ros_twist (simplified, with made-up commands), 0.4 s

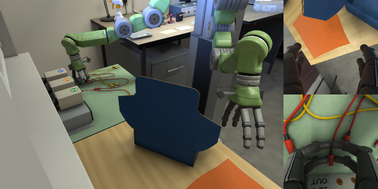R 578 -355 0, -5 19 -98, -24 95 20, 0, tips 18 -6 131, 18 7 131, -18 13 131, -18 -13 130. L 350 519 172, 22 26 -94, -48 -81 -34, 126, tips 18 74 147, 18 -74 147, -18 -74 147, -18 74 147. Base. Camera 838 743 619, -44 -71 -55, -84 54 -2

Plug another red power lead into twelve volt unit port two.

right_twist: {linear: {x: 0.002, y: 0.001, z: 0.006}, angular: {x: 0.00, y: 0.00, z: 0.00}}
right_gripper: {position: 0.000}
right_thumb: {thumb_x: 0.000, thumb_y: 0.006, thumb_z: -0.004}
right_index: {index_x: 0.000, index_y: -0.008, index_z: -0.007}
right_middle: {middle_x: 0.000, middle_y: -0.017, middle_z: -0.008}
right_ring: {ring_x: 0.000, ring_y: 0.012, ring_z: -0.005}
left_twist: {linear: {x: 0.000, y: 0.000, z: 0.000}, angular: {x: 0.00, y: 0.00, z: 0.00}}
left_gripper: {position: 0.126}
left_thumb: {thumb_x: 0.000, thumb_y: 0.000, thumb_z: 0.000}
left_index: {index_x: 0.000, index_y: 0.000, index_z: 0.000}
left_middle: {middle_x: 0.000, middle_y: 0.000, middle_z: 0.000}
left_ring: {ring_x: 0.000, ring_y: 0.000, ring_z: 0.000}
cmd_vel: {linear: {x: 0.000, y: 0.000}, angular: {z: 0.000}}
